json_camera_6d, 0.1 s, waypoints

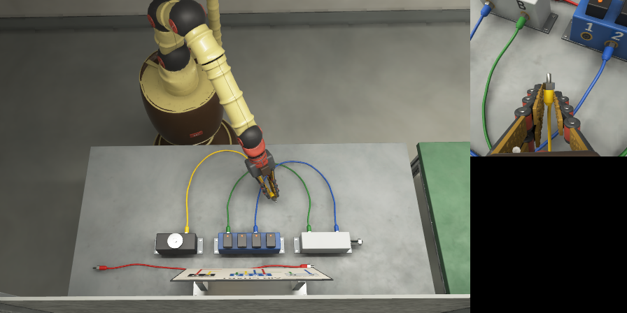R 132 132 1551, 30 72 62, -88 47 -11, 15. Base. Camera 1546, -2 -42 -91
{"arm": {"position": [0.132, 0.132, 1.551], "rotation": [0.370, 0.513, -0.775, -0.878, 0.465, -0.112], "gripper": 0.015}, "base": [0.000, 0.000, 0.000]}

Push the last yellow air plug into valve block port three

{"arm": {"position": [0.090, 0.162, 1.544], "rotation": [0.266, 0.675, -0.688, -0.947, 0.315, -0.057], "gripper": 0.000}, "base": [0.000, -0.001, 0.000]}
